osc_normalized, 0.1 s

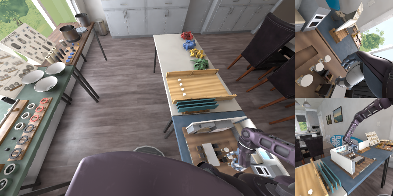R 196 -458 120, -9 26 -96, -95 -31 0, 37, tips 13 14 105, 20 64 105, 5 64 105, -8 33 55, -17 33 50. Base. Head 10 58. Camera 118 8 777, 52 9 -85, 17 -98 0

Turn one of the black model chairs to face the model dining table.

[0.000, 0.005, -0.072, -0.017, 0.012, -0.005, 0.08, 0.000, 0.000, 0.000, 0.000, 0.000, 0.000, 0.000, 0.000, 0.000, 0.000, 0.000, 0.000, 0.000, 0.000, 0.000, 0.000, 0.000, 0.000, 0.000, 0.000]
